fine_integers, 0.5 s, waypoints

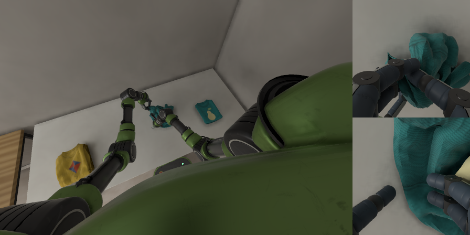R 500 -29 44, 35 4 -94, 38 -92 11, 35, tips 0 -27 145, 12 26 147, -12 26 147. L 611 -7 154, -12 -12 -99, 58 -82 3, 0, tips 0 3 144, 12 1 145, -12 -5 148. Base. Camera 91 -24 964, 39 -17 -90, -39 -92 0
50019,-2901,4449,29922,6180,5552,3549,0,-2664,14518,1151,2605,14655,-1152,2583,14651,61146,-711,15355,29124,9234,-2341,0,0,303,14445,1152,103,14527,-1152,-461,14786,0,0,0

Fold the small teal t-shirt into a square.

50668,-3329,3041,29916,6164,5547,3558,0,-2671,14513,1152,2615,14649,-1151,2593,14645,61143,-720,15367,29124,9231,-2351,0,0,-2116,12928,1152,1812,13552,-1151,1880,13414,3,-14,-1
